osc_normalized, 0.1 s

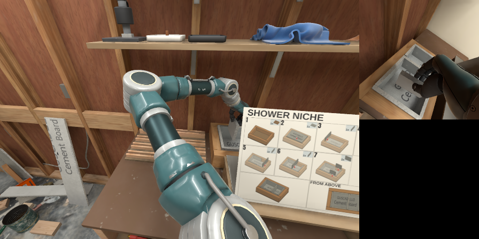R 65 -718 224, 9 -19 -98, -90 -44 0, 9, tips 15 33 124, 21 58 126, 4 57 125, -12 55 122, -27 53 110. Base. Head -66 33. Camera 88 -88 597, 34 -76 -55, -91 -41 0

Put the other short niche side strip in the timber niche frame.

[-0.095, -0.020, 0.000, 0.003, 0.000, -0.116, 1.00, 0.000, 0.000, 0.000, 0.000, 0.000, 0.000, 0.000, 0.000, 0.000, 0.000, 0.000, 0.000, 0.000, 0.000, 0.000, 0.000, 0.000, 0.000, 0.000, 0.000]
